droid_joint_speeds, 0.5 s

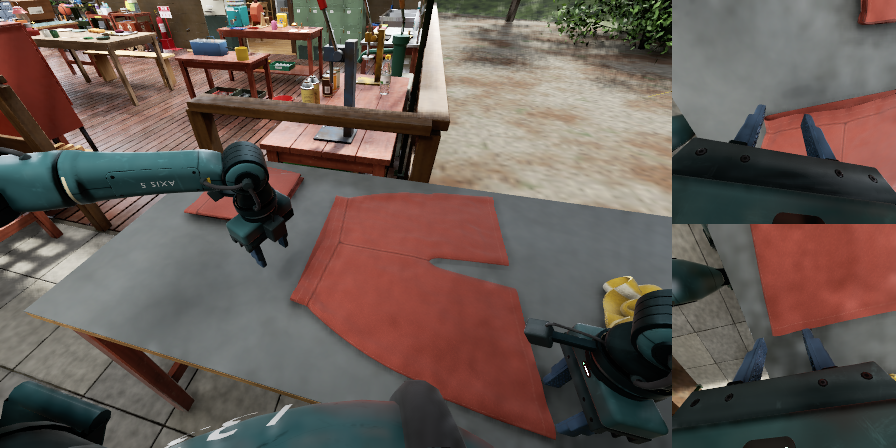R joints 47 69 -62 134 -110 91 -29, 309 -258 856, 0 -1 -100, 100 1 0, 51. L joints 87 57 -96 112 -101 80 -55, 444 246 891, 12 1 -99, 92 -38 11, 51. Torso joints 373. Base. Head 15 42. Camera 110 22 1308, 72 19 -67, 26 -97 0

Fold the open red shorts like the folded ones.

[-0.04, -0.01, -0.03, -0.02, -0.06, -0.04, -0.01, 0.54, -0.12, -0.25, 0.00, -0.09, 0.02, 0.01, 0.61, 0.54, 0.000, 0.000, 0.000, 0.000, 0.00, 0.00]
